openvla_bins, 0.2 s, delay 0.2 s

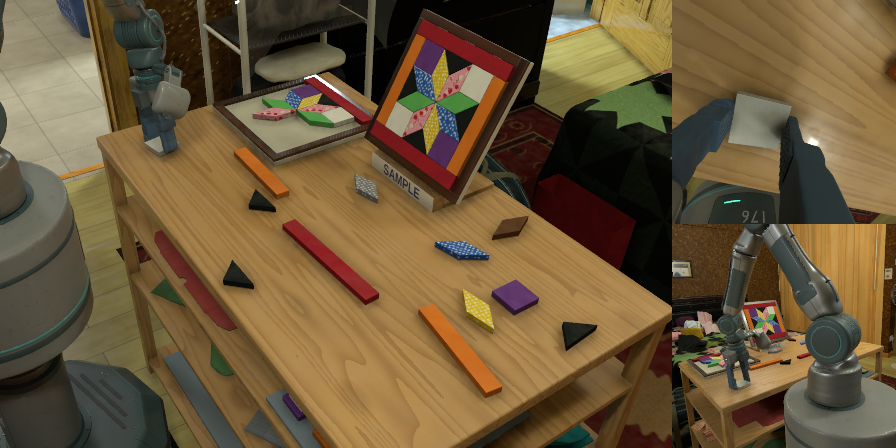R -357 -169 1559, 12 86 49, 70 28 -66, 54. Base. Camera 840, 2 -79 -61

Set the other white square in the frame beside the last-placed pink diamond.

129 121 124 128 128 128 142 128 128 128
